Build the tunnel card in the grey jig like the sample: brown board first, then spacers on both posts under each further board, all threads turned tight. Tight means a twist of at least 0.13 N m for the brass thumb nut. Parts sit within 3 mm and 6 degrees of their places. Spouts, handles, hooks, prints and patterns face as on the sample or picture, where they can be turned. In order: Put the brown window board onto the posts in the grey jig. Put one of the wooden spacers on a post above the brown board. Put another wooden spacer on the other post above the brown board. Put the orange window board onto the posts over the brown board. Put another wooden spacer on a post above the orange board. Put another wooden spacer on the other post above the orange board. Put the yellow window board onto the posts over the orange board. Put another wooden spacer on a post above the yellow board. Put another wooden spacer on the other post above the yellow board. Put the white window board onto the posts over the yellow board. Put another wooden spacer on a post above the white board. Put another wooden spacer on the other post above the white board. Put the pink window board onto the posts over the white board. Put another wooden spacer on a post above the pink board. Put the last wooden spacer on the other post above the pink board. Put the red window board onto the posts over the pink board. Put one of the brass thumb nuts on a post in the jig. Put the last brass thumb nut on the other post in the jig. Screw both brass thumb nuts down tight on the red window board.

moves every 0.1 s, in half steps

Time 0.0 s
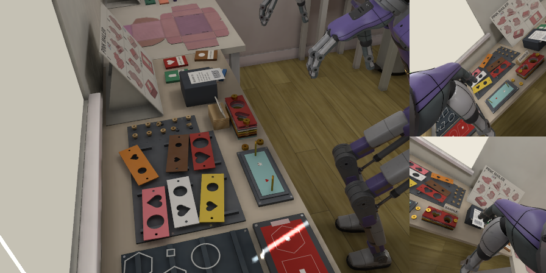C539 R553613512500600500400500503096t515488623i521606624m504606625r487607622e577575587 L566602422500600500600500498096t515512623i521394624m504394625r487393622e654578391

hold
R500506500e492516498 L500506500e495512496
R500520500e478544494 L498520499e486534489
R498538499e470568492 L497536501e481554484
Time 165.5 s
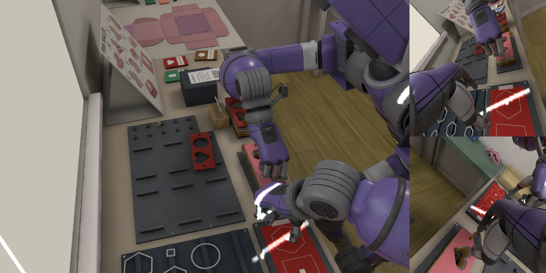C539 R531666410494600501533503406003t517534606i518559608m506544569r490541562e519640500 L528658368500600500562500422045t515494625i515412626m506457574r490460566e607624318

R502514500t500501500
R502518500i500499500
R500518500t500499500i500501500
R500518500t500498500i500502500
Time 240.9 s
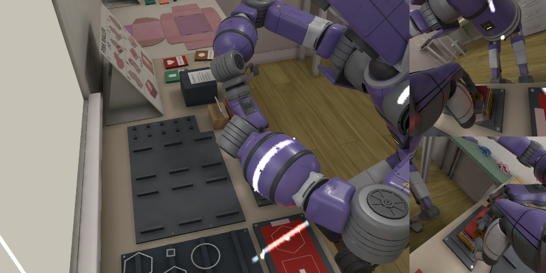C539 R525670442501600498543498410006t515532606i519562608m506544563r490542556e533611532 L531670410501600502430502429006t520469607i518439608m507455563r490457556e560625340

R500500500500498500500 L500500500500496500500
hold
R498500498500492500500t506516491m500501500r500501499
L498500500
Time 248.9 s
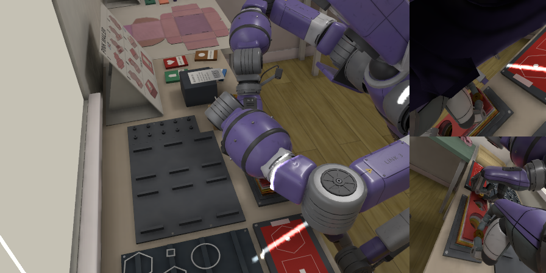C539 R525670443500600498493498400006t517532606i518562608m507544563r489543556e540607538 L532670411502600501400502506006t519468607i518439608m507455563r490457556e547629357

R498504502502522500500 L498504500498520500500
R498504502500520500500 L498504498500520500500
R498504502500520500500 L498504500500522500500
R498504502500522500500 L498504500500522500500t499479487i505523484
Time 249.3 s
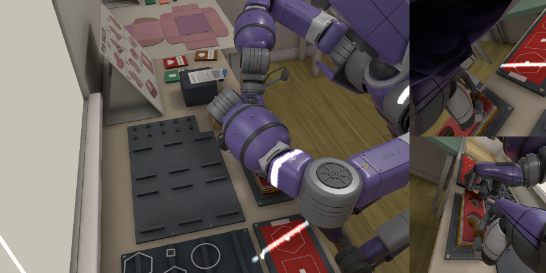C539 R525670443500600498480498402006t517532606i518561608m507544563r489543556e541605539 L532670410502600500402502519006t518468607i518439608m507455563r490457556e546627359

R500504502500522500500 L498504500500522500500
R498504502502520498500 L496502499500522502500
R498504502502520498500 L496504499500520502500
R498504502500516500500 L496504499500516500500
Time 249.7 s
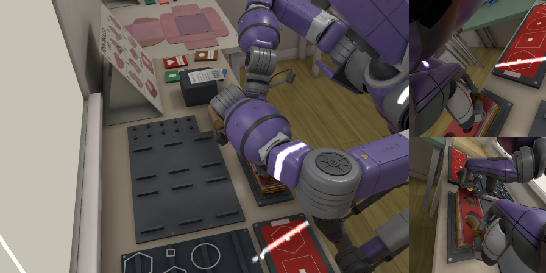C539 R525670443500600498464498407006t516532607i518561608m507544563r489543556e541603538 L532670410502600500406502535006t518468607i518439608m507455563r490457556e546623361

hold
hold
R498500500500500500500 L498500500500500500500
hold
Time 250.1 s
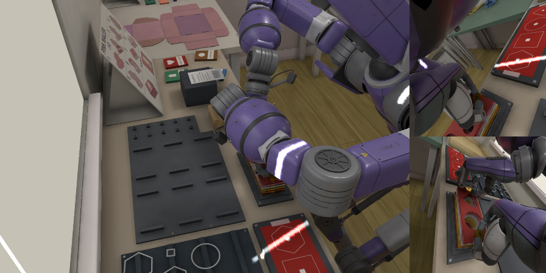C539 R525670443499600498462498407006t516532607i518561608m507544563r489543556e541603539 L532670410502600500407502537006t518468607i518439608m507455563r490457556e545622362

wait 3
L500500500500500500500
hold
R500500500
Rt506522487m500501500
Rt504515492i503485492 Lt499485492i503516490
R498502500t501504498i501496498m500499500 L498502500t500496498i501504498
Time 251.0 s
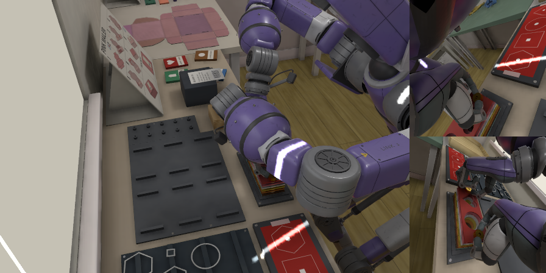C539 R525670443499600498463497407007t517532607i518561608m507545563r489543556e541603539 L532670410502600500407502536006t518468607i519439608m507455563r490457556e545622361

R498502500502492500500t500499500i500501500m500499500e495516503 L496502499500492502500t500501500i499500500e504482499
R498500500502468500500t500498500i500502500e490540508 L496500497500468502500t500502500i499499500e509476487
R498498500500444500500t499497500i499502500e486560509 L496498499500444500500t500503500i499498500
R498498498500428500500t499497500i499502500e476574499 L496500499500428498500t500503501i499498500
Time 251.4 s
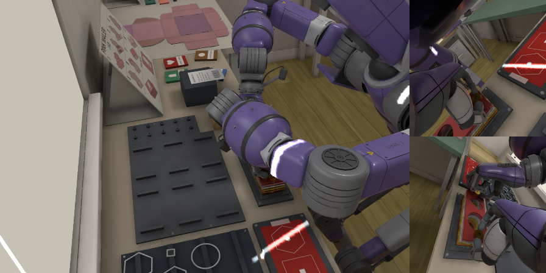C539 R525670443500600498484498401009t517529607i518563608m507544563r489543556e540611540 L532670410502600500401502515009t518470607i518437609m507455563r490457556e547619359

R500500498500416500500t499497500i499503500e467570481 L498500500500416500500t500504500i499496500
R500502498500408500500t500497500 L498500500500410500500t500502500
R500500498500398500500t501500500m500500503r500499503 L498500500500400500500i500497499m500500501e551500431
R502500498500394500500m500500506r501498506 L498500498500394500500i500499499m500501505r500502505
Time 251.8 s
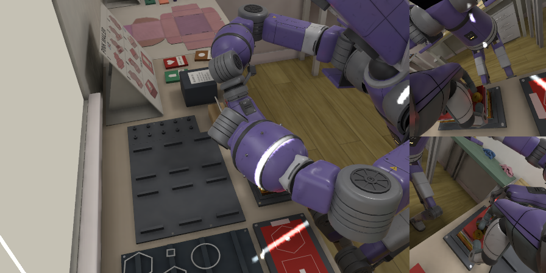C539 R525670442501600498559498419014t517527607i517566608m507544565r489542558e531622532 L531670410501600500421501439015t518474607i517433608m507455564r490457556e555620346

R502500498500394500500m500499508r501497507 L498500498502396500500t500499499i500500499m500502507r500501505e567494430
R502500498502394500500i500500499m500500506r500499506 L498498498502396500500i500501500m500501507r500501505
R502500498502394502500m500500505r500500504e464498407 L499500496502394500500m499500505r500501505e578484440
R502502500502398502500e473484411 L499500496502398500500m499500504r500501504
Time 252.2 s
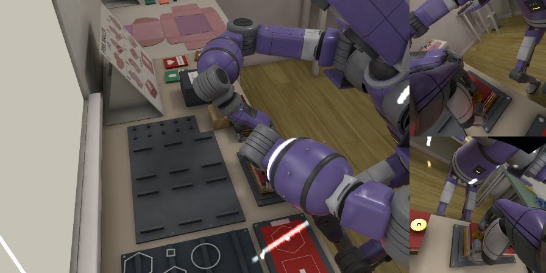C539 R525670442502600499599498487013t517527607i517566607m507543573r490540565e522625513 L531670410501600501489501401013t518473606i517433608m506456572r490460563e571617332

R500500500502400502500 L500498498502402500500t499500500r500501503
R500500500502408502500r500500501e488478428 L502498500500410500500r500500502
R500502502502420502500e496452438 L502500500500420500500
R500500502502426502500e504438450 L502500498500426500500e526476493
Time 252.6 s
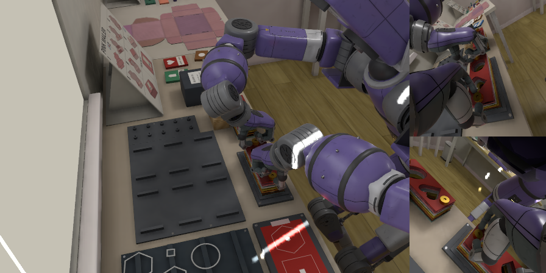C539 R526670442502600500589498545012t517527607i517566607m507543574r490540566e519619498 L531670409500600501546501411013t517473606i517433608m506457574r490460566e582611327

R500500502500430502500e510438453 L502498498502430500500e514504491
R500500502500434502500e510454463 L500500500502434500500e497522493
R500500502500454502500 L498500500500452502500
R500500500500478500500 L498498500500476502500
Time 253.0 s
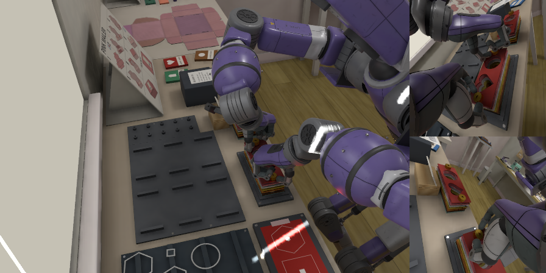C539 R526670443501600501560499580012t517527607i517566607m507543574r490540566e521610490 L531670409499600501581502441013t517473606i517433608m506457574r490460566e583612326

hold
hold
hold
R500502500 L500502500
R500506500500502500500 L500506502500502498500i500501500
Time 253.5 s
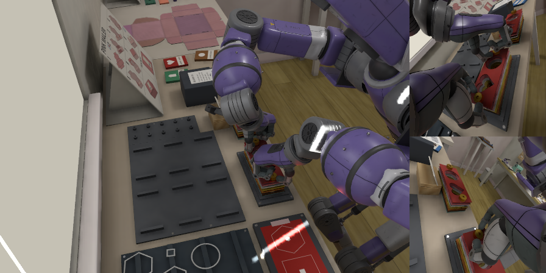C539 R526670443501600501558499582012t517527607i517566607m507543574r490540566e521610490 L531670409498600501582502443013t517473606i517433608m506457574r490460566e583612326

R500506500500504500500t501505500i501495501 L500508500500504498500t501495500i501505500
R500502500500506500500i501495500 L500504500500504500500
R500502500500508500500i500495500 L500502500500506500500t500496500i500505500
R498504500500508500500t500498500i500499500 L500502500500510500500t500502500i500505500
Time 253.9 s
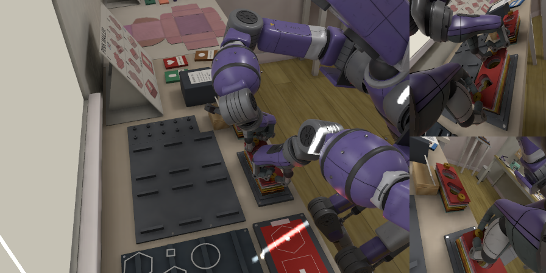C539 R526670443501600501562499579007t517531607i518563608m507543574r490540566e520610490 L531670409499600502580502440007t518470607i518438608m506457574r490460566e583613326

R498504502500516500500t501507496i502492496m500500499r500500498 L500504500500516500500i500501500
R500504500500526500500t502515492i503484491m500500497r500500497 L500504500500524500500t501492496i502508496m500500499r500500499
R498502500500536500500t503521489i504480488r500500497 L500504500500536498500t501483492i503515491m500500497r500500497
R498502498500546500500i504481488m500500497r500500497 L500504500498546498500t502479489i504519488
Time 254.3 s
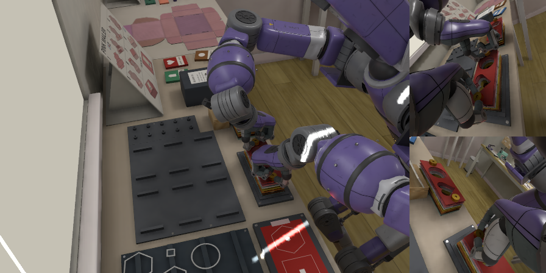C539 R526670443501600501577499564006t516532606i518562607m507544571r490540563e520611493 L531671409499600502565502424006t519469606i518439607m506457571r490460564e584614326

R498502498500554500500t504522488i504479487m500500497r500500497 L500504502500554500500m501500497r500500497
R498504498500558500500m500500497r500500497 L502504502500558500500t501478488i505521487m501500497r500500497
R498504498500550500500t505521488i504479487m500500497r500500497 L502504502500550500500m500500497
R498502498500536500500 L502504502500534500500t499479488m500500497r500500497
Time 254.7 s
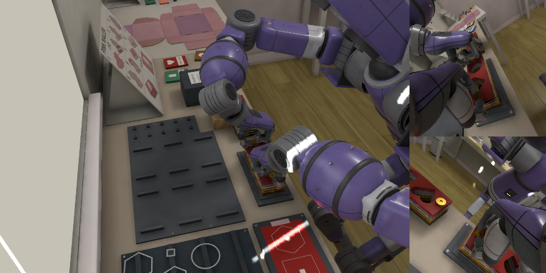C539 R525670443501600501594499534006t515532606i519562607m507544567r490540559e520613499 L530670409499600502536502407005t521468606i518439608m507457568r490460561e581617326

R498502498500526500500m500500497r500501497 L502504500500526500500
R498502498498522500500 L502506500500522500500i505522486m500500497r500499497
R500504498498522500500 L502504500498522500500
R500504498500522500500t506521487m500501498r500501499 L502504500498522498500
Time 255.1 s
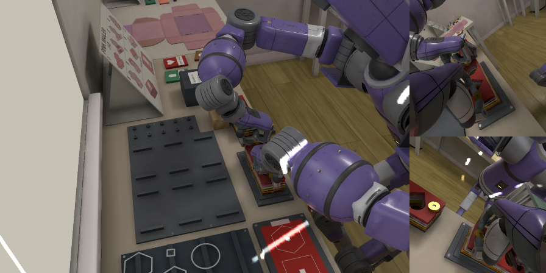C539 R525670443501600500599499515006t515532606i519562608m507544564r490542557e521614503 L530670410499600502517502401005t520468607i518439608m506457565r490459557e579619327

R498502498500522500500 L502504500500522498500i505522485m500499498r500499499
R498504498500522500500 L502504500500522500500
R498504500500522500500 L502504500498522500500
R498502500500522500500 L502504500498522500500m500499499r500499499
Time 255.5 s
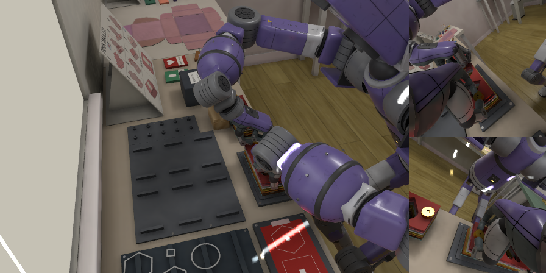C539 R525670443501600500600499500006t514532606i519562608m507545563r490542556e521615507 L530670410500600502502502400005t520468607i518439608m506456563r490458557e576621329

R498504498500520500500 L502506498500520500500
R498504498500522500500 L502504498500522500500
R500500500500498500500 L500500500500498500500
hold
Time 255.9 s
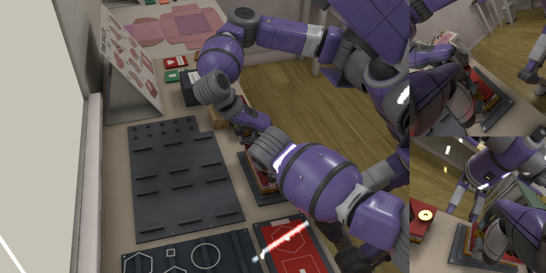C539 R525670442502600500600498496006t515532606i518562608m507545563r490542556e522615508 L530670410500600502497502400006t520468607i518439608m506455562r490457556e574622329

Rt508521487r500501500
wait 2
L500500500500502500500
L500502500500512500500
L500504500500524500500t499480487
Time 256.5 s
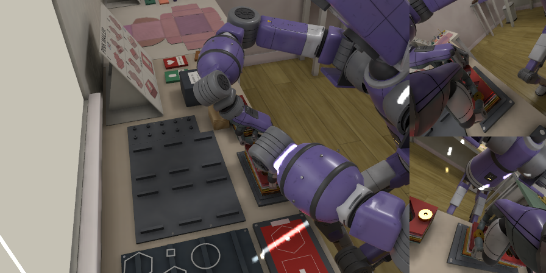C539 R525670442502600500600498496006t515532606i518562608m507545563r490543556e522615508 L530670410500600502496502400006t520468607i518439608m506455562r490457556e574622330

L500506500500538500500
L502506500500548500500
L502506500498542500500
L502504498498530500500
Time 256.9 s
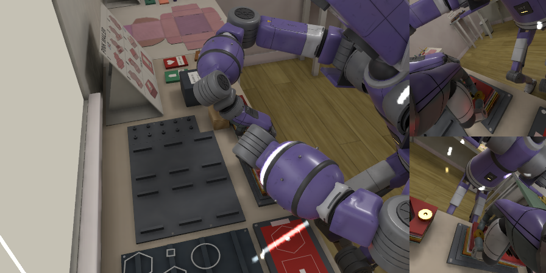C539 R526670442502600500600498496006t515532606i518562608m507545563r490543556e522615508 L530670410500600503468503405005t520467606i518439608m506455562r490457556e567624334

L505504497498524500500
R500500500500500500500 L500500500500500500500
L500500498500490500500
Lt497481488i505522484
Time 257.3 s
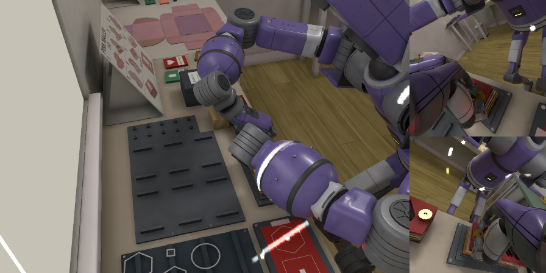C539 R526670442502600500600498497006t515532606i518562608m507545563r490543556e522615508 L530670411501600503462503407005t520467606i518439608m506455562r490457556e567625334

Rt508521487
hold
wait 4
Rt506516492i502485492 Lt498486492i503517489
Rt502505498i501495498 Lt499496498i501506497
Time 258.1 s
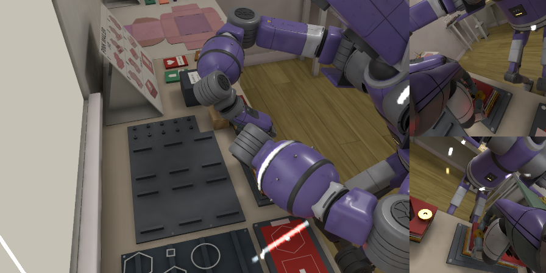C539 R526670442502600500600498497006t515532606i518562608m507545563r490543556e522615508 L530670411500600503463503407005t519467606i519439608m506455562r490457556e567625334

Rt500499500i501500500 Lt500501500i499500500
R500500500t500498500i500501500 Lt500502500i498499500
Rt500497500i500502500 Lt501503500i499497500
Ri499503500 L500500500t501503501i500497500
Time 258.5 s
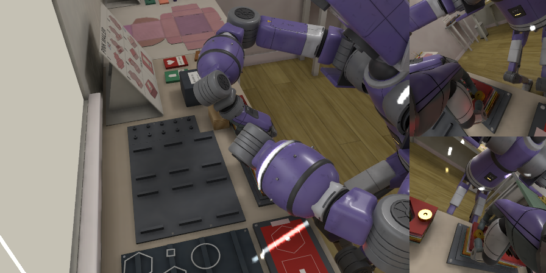C539 R526670442502600500600498496010t515530606i518564608m507545563r490543556e522615508 L530670410501600503462503407008t519470606i518437608m506455562r490457556e567625334

Rt500496500i500505500 Lt500505501i499494500m500501502r500501502
Ri500503500 Lt499503500m500501507r500501505
Rt500498500i500502500m500500501 L500500500t498503500i500497500m500502507r500501505
Rt501500500m500499505r500498504 Lm500501507r500501506
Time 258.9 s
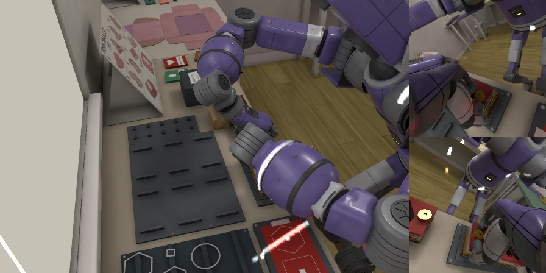C539 R526670442502600500600498496015t515526606i518567608m507545563r490543556e522615508 L530670410500600503462503408014t518473607i517432608m506456568r490458560e566625334

Lt499500500i500501500m500500505r500501505
R500498500r500499503 L500498500m500499504r500501504
R500494500 L500494500
R500484500m500500502r500500502 L500484500
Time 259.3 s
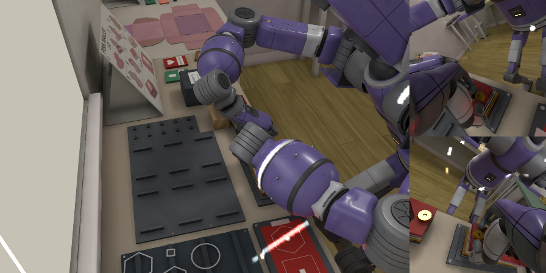C539 R526669442502600500600498496014t516527606i518568608m507544568r490541560e522615508 L530669410500600503462503408014t517473607i517433608m506456574r490460566e567624334

R498472500500502500500t500496500i499503500m500500504r500499504 L498470498t500503500i500497500
R495456503500506500500t500491501i498508500m500500505r500499505 L498454491500496500500t499509500i499491499
R490442510500516500500t499487505i497513505e513470517 L495442483500492500500t498513504i498487504e516470493
R479434522500534500500t498485512i498516513r500500502e521466539 L488434461500486500500t497515511i498484512e525468487
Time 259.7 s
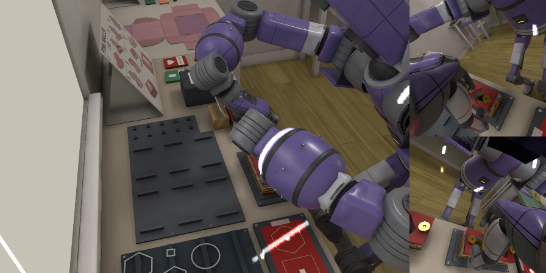C539 R524660443502600500600498490027t516518608i516576610m507543573r490540565e523611510 L529660408500600503465503406026t516482608i516424609m506456574r490460566e568620334

R468436534500552500500t499487514i499513514m500500501e526480561 L483434441500478500500t499513515i499487515e533476480
R461444541500564500500t500492510e527500569 L478444428500472500500e539482477
R456452546500572500500e530514573 L475454421500470498500i500498504e537488477
R453468550500576500500e534518574 L478470426500472500500e535494481
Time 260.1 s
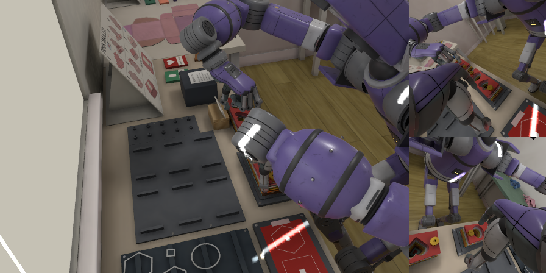C539 R516647452501600499584498446046t515505623i515589624m507543574r490540566e529610524 L525647393500600503484503401046t515495623i515411624m506456574r490460566e576616329

R455486548500572500500t500499501e537512567 L483486441498476500500t500501501e528498483
R459494543500566500500e537508559 L488496461498484500500
R469498532500552500500e530506543 L494500480500494500500
R480500520500534500500e523502529 L497502493500498500500
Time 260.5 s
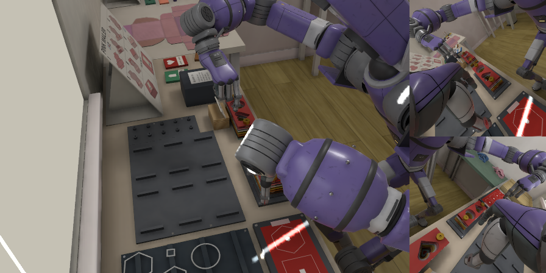C539 R507645462501600498546498411047t515504624i515589624m507543574r490540566e537612537 L522645384500600503496503400047t515496624i515411624m506456574r490460566e581616327

R489500512500518500500
L500500500
hold
hold
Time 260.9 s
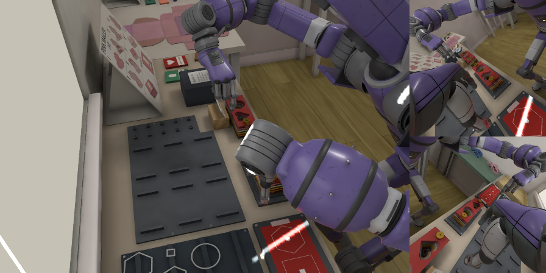C539 R506645463501600498541498409047t515504624i515589624m507543574r490540566e538612539 L522645384500600503497503400047t515496624i515411624m506456574r490460566e581616327

hold
hold
hold
hold
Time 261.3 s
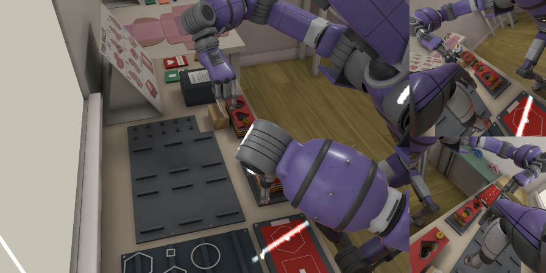C539 R506645463501600498542498409047t515504624i515589624m507543574r490540566e538612539 L522645384500600503497503400047t515496624i515411624m506456574r490460566e581616327

hold
hold
hold
hold
